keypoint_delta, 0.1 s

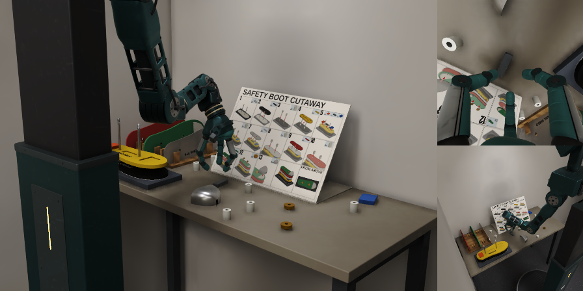R -2 539 1708, -3 99 10, -77 -8 63, 50, tips 0 -33 152, 29 17 153, -29 17 153. Base. Camera 662, 0 27 96, 100 0 0

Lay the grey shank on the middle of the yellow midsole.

R504508501512495479498505476t500500500i500500500m500500500 B500500500
